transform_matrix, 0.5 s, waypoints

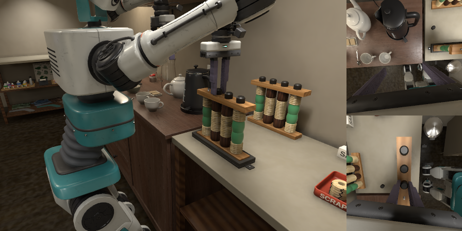R 416 -201 221, 0 0 -100, -97 22 0, 27. L 400 140 314, 0 0 -100, 0 -100 0, 128. Base. Camera -153 -771 443, 51 78 -37, 83 -56 -2
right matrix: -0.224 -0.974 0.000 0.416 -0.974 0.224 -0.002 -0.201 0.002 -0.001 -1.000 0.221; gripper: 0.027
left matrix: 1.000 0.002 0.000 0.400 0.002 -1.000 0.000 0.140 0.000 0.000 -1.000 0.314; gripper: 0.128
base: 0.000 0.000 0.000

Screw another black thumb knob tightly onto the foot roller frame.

right matrix: 0.083 -0.997 0.001 0.415 -0.997 -0.083 -0.002 -0.200 0.002 -0.001 -1.000 0.221; gripper: 0.037
left matrix: 1.000 0.002 0.000 0.400 0.002 -1.000 0.000 0.141 0.000 0.000 -1.000 0.314
